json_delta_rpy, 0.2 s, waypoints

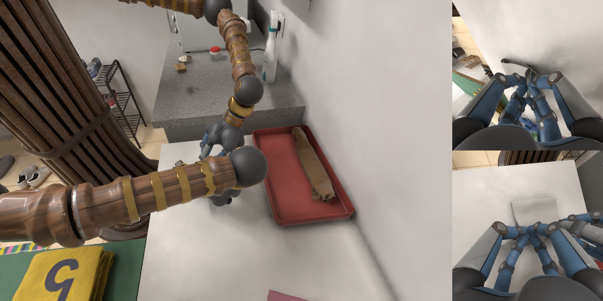R 626 -136 862, -52 22 -83, 53 84 -11, 5, tips 0 -12 175, 12 -3 174, 4 13 174, -12 2 175. L 605 -54 864, -36 -38 -85, 33 80 -50, 3, tips 0 12 175, 11 -2 174, 0 -11 175, -11 2 175. Base. Camera 834 -444 1419, -26 62 -74, 94 33 -5

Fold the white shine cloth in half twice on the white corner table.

{"right": {"position": {"x": 1.4, "y": -2.4, "z": 0.2}, "rotation": {"roll": 0.0, "pitch": 0.1, "yaw": 0.0}, "grip": 0.00, "thumb": {"thumb_x": 0.0, "thumb_y": 11.8, "thumb_z": -7.6}, "index": {"index_x": -18.2, "index_y": 2.9, "index_z": -12.2}, "middle": {"middle_x": -4.3, "middle_y": -19.8, "middle_z": -12.9}, "ring": {"ring_x": 20.2, "ring_y": -2.3, "ring_z": -13.1}}, "left": {"position": {"x": -0.1, "y": 2.2, "z": -0.4}, "rotation": {"roll": 0.2, "pitch": 0.1, "yaw": 0.0}, "grip": 0.00, "thumb": {"thumb_x": 0.0, "thumb_y": -12.2, "thumb_z": -7.9}, "index": {"index_x": -18.8, "index_y": 2.3, "index_z": -12.4}, "middle": {"middle_x": 0.1, "middle_y": 21.0, "middle_z": -14.0}, "ring": {"ring_x": 19.6, "ring_y": -2.1, "ring_z": -13.2}}, "base": {"forward": 0.0, "left": 0.1, "turn_left": 0.0}}
